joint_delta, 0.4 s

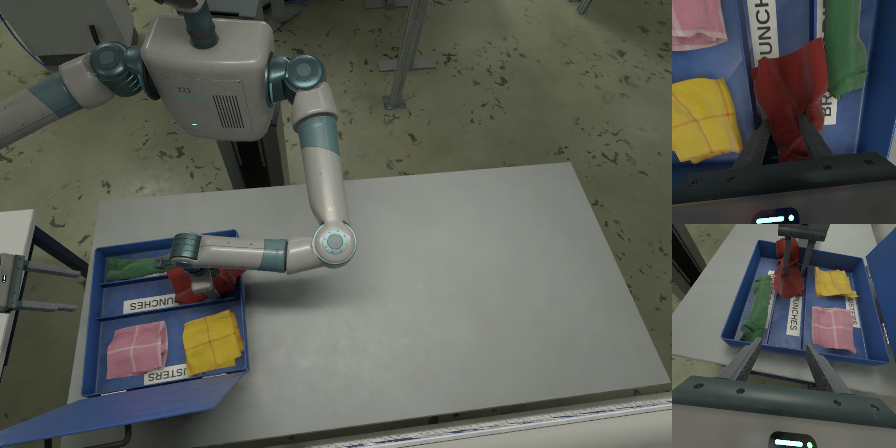R joints 72 60 -73 86 121 -84 -81, 586 -324 999, -15 62 -77, 97 23 0, 80. L joints 75 18 -88 107 76 -91 17, 516 3 899, 0 0 -100, -95 -31 0, 52. Torso joints 747. Base. Camera 874 335 2045, -45 1 -89, -6 100 4

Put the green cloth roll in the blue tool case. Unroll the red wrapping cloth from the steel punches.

R500499500499500500500500 L499496501494495499522490 B500500500
